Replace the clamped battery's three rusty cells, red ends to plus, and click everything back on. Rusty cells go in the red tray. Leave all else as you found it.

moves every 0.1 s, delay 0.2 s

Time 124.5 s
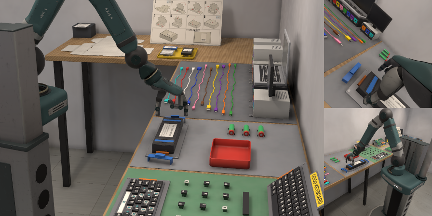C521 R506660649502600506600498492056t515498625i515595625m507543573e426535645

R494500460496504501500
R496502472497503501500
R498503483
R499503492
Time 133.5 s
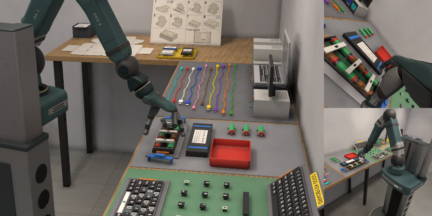C521 R500661611499599489599499485072t515488623i515606623m506544575e425535633

R500508500
R500512500t500512501
R501513500t501505500
R500510500t500516500i500486500
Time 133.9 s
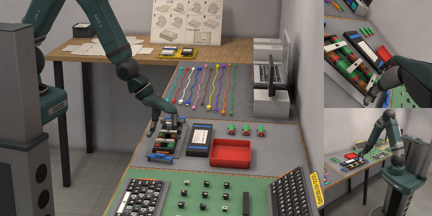C521 R500663611499599489599499485051t515500624i515590626m506544574e426536632

R500505500t500502498i500498500
Rt500499499i500502500
Rt500494499i500506500
Ri500500499
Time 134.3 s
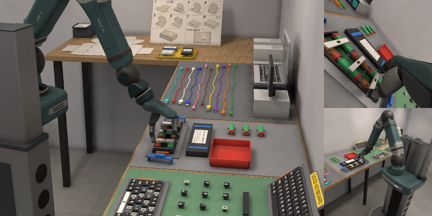C521 R500666611499599489599499485038t515510625i515583626m506544574e429538631

Rt500503500i500496500
Rt500504500
Rt500504500i500494500
Rt500503500
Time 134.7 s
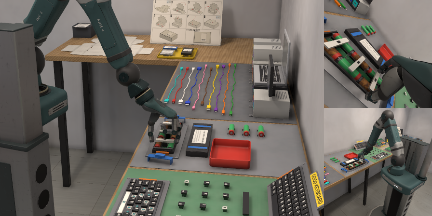C521 R500666611499599489599499485042t515507625i515584625m506544574e429538631

Rt500503500i500501500
Rt500503500i500501500
Rt500503500
Rt500504500
Rt500499500i500499500
R500500500t502523496i502476496m500500498
Rt504543487i505456487m500500497
Rt506556476i507446476m500500497
Rm500500497
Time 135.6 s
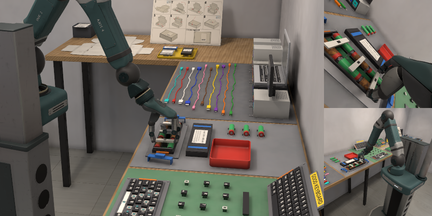C521 R500666611499599489599499485035t515513625i515582625m506544574e429538631

R500499501t506556475i505445474m500500497
R501498501m500500497
R502496500t506553475i507443474m500500497
R502494500
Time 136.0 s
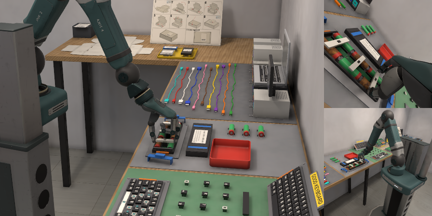C521 R500666611499599489599499484031t515517624i516582625m506544570e429538631

R502492500m500500497
R502490500
R502489500m500500497
R501495500t506549477i508439473m500501497
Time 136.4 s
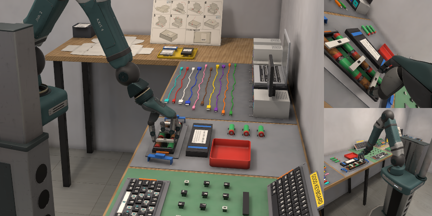C521 R500665611499599489599499485030t515519624i515584624m506544566e427537632

hold
hold
R500496504t505545480i507442478
R501493510500498500500t504539485i506447484
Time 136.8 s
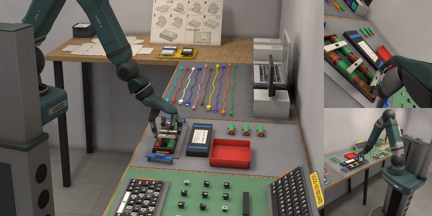C521 R500663611499599489599499485030t515521623i515586624m506545563e426536632

R503493521500495500500t503533489i505453488m500501499
R505498531500493500500t502526493i504460492
R505505528500493500500t501519496i504468496
R503511519500495500500t501521496i505473497
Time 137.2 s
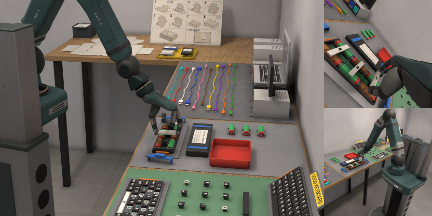C521 R501661617500599489599499489031t516519624i513584624m506545562e425535635

R501515509t501522496i502477497m500499500
R501515504t501521496i502479497
R500509502t501520497i501480497
R500503501
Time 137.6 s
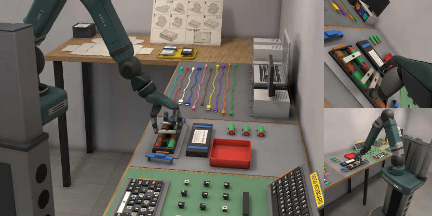C521 R502664623500599489600499495034t515514624i516581625m506546562e428537636

Rt501519497i501481497m500500501
Rt501518497
Rt500514499i501486499
R500500500t500505500i500495500m500500499
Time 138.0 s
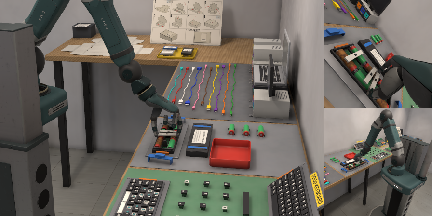C521 R502667624501599489600499495034t515514624i515581625m506545562e430538636

Rt500499500i500501500m500500499
R500499500t500497500i500503500
R500498500t500495500i500505500
R500494500t500492500i500507500m500499505
R501489501t500494500i500504500m500499509
R502486508502501499500t501497500
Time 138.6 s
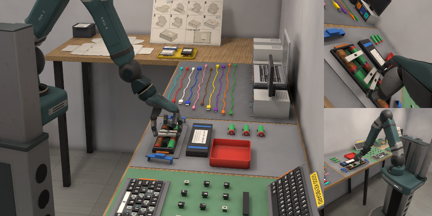C521 R502666624500599489600499495040t515510625i515585625m506545562e430538636

R503488516505502499500m500500507
R504492527508504499500m500500504
R506497535510505499500m500500503
R506500539511505499500
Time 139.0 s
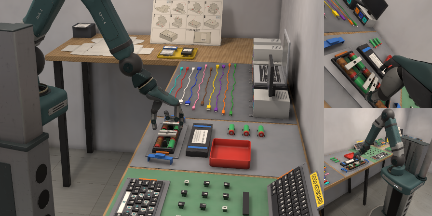C521 R503661628501600493600498493046t515505625i515588625m506544572e426535637

R506501538510505499500m500500501
R504505529508503499500
R503510519505502500500
R502513510
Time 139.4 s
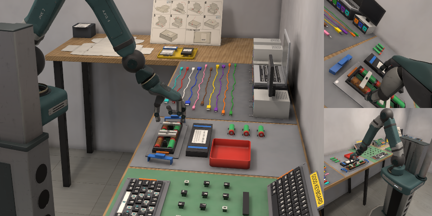C521 R506662644503600508599498485046t516505625i515588625m506544574e427536642

R501513504
R499509501
hold
hold
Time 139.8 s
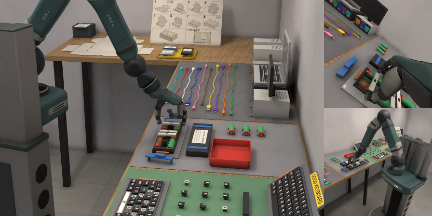C521 R506666647502599510599499485046t516505625i515588625m506544574e432538643

hold
Rt500504500i501495500
hold
Ri500495500
Rt500504500i500495500
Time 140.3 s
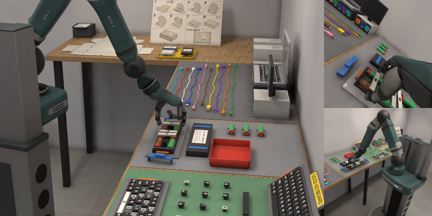C521 R506667647503599510599499485042t516508625i515585625m506544574e432538643

Ri500495500
Rt499504500i500500501
Rt499503500i500501500
Rt500503500
Rt500503500i500502500
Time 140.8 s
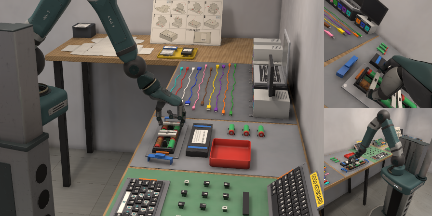C521 R506667647503599510599499485037t515512625i515584626m506544574e432538643

Rt501519497i501480498m500500499
Rt503540488i504459489m500500497
R501500500t506555476i507445476
Ri508447477m500500497
R501498500t506556473i509445474m500500497
